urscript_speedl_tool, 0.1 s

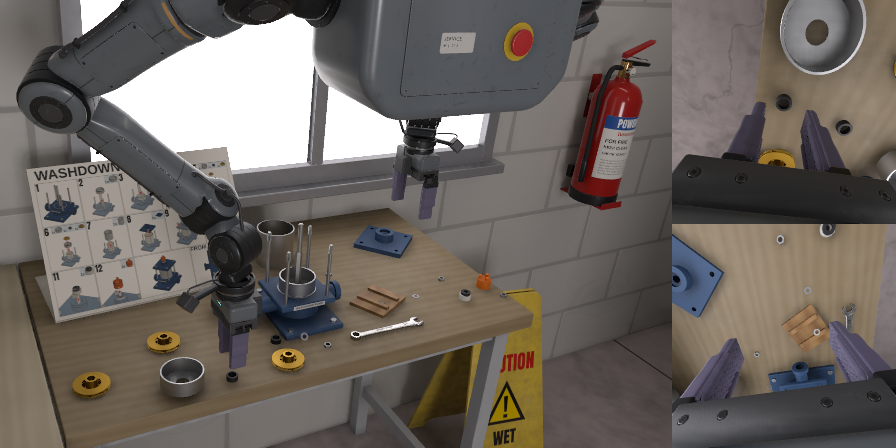R 213 584 1381, 1 100 0, 48 0 -88, 94. L -119 733 1004, 0 100 0, -48 0 88, 40. Base. Camera 1570, 4 42 91, 100 -9 0

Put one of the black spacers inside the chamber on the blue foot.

speedl(in_tool([0.000, 0.000, 0.000, 0.00, 0.00, 0.00]), a=5) # right
rq_move(0) # right
speedl(in_tool([0.000, -0.001, 0.009, 0.00, 0.00, 0.00]), a=5) # left
rq_move(146) # left
set_base([0.000, 0.000, 0.00])
